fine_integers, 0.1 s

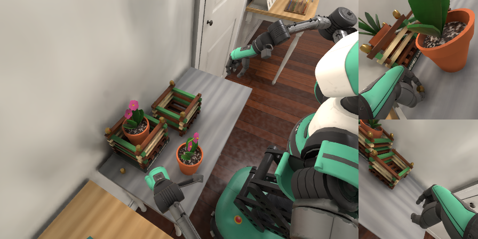R 444 -150 1004, 0 0 -100, 97 23 0, 15, tips 15 26 124, 15 68 126, 6 43 74, -10 40 66, -22 39 60. L 430 365 817, 0 0 -100, -89 45 0, 7, tips 15 -30 124, 17 -61 125, 7 -44 68, -10 -40 60, -21 -40 54. Base. Camera 242 513 1514, 37 -49 -79, -80 -60 0
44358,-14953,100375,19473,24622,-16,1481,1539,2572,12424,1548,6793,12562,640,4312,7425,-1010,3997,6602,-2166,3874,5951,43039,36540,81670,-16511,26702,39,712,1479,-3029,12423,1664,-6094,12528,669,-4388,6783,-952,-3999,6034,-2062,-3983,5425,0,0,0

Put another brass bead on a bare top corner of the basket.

44348,-14950,100377,19473,24621,-15,1461,1566,2596,12423,1538,6764,12556,634,4336,7383,-1020,4022,6548,-2139,3871,5956,43053,36544,82234,-16508,26709,47,0,1721,-4726,11905,1838,-4577,11967,668,-4385,6568,-955,-3999,5792,-2061,-3970,5264,-1,9,-2
